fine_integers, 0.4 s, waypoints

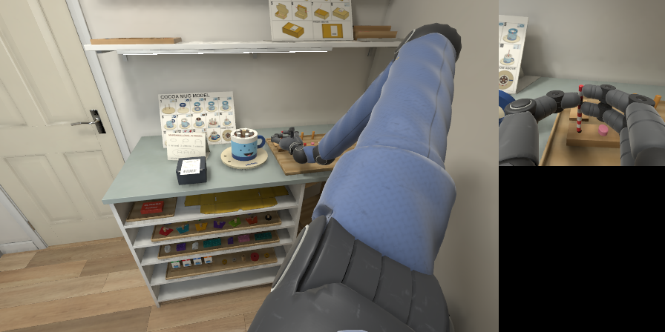R 478 -1081 97, 65 -75 -8, -76 -65 1, 1, tips 0 -14 158, 15 9 160, -15 9 160. Base. Head -60 32. Camera 97 -88 559, 43 -73 -53, -86 -51 0
47811,-108115,9714,17944,-8113,16415,62,0,-1377,15832,1517,929,15991,-1517,942,16000,0,0,0,-10399,5530

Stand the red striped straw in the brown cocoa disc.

49155,-106413,16412,18524,-7386,17143,0,0,-978,15591,1517,677,15800,-1517,587,15808,-5,2,-1,-10395,5530
